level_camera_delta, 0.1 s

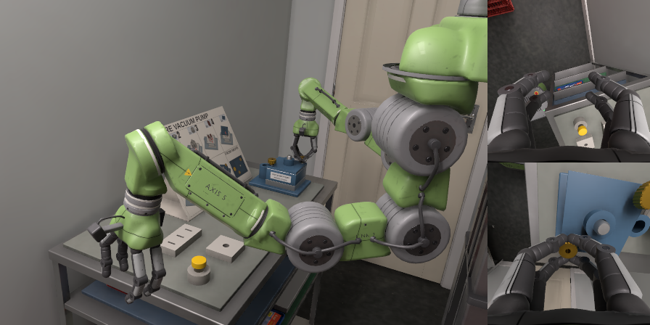R 249 521 1430, 0 100 0, -95 0 31, 0, tips 19 -8 145, 18 5 146, -18 6 145, -18 -7 145. L -184 467 601, -20 98 -1, -72 -14 68, 59, tips 18 38 147, 18 -38 147, -18 -38 147, -18 38 147. Base. Camera 644, 2 36 93, 100 -5 0

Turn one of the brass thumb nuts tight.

R501500499500558500500t499507496i500485493m500486493r500514493 L500500500500500500501t500500500i500500500m500500500r500500500 B500500500
